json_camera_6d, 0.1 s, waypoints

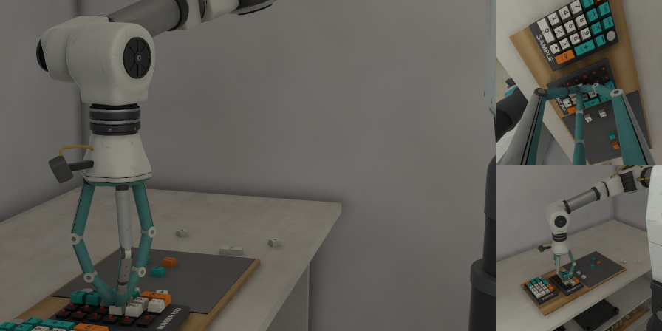R -159 159 963, -1 98 19, -36 -18 91, 0, tips 0 -5 199, 6 5 199, -6 4 199. Base. Camera 399, 1 -98 -20
{"arm": {"position": [-0.159, 0.159, 0.963], "rotation": [-0.933, 0.057, -0.357, -0.361, -0.184, 0.914], "gripper": 0.000, "thumb": [0.000, -0.005, 0.199], "index": [0.006, 0.005, 0.199], "middle": [-0.006, 0.004, 0.199]}, "base": [0.000, 0.000, 0.000]}

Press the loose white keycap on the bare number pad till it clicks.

{"arm": {"position": [-0.159, 0.159, 0.963], "rotation": [-0.936, 0.062, -0.346, -0.351, -0.191, 0.917], "gripper": 0.001, "thumb": [0.000, -0.006, 0.199], "index": [0.005, 0.003, 0.199], "middle": [-0.005, 0.003, 0.199]}, "base": [0.000, -0.001, 0.000]}
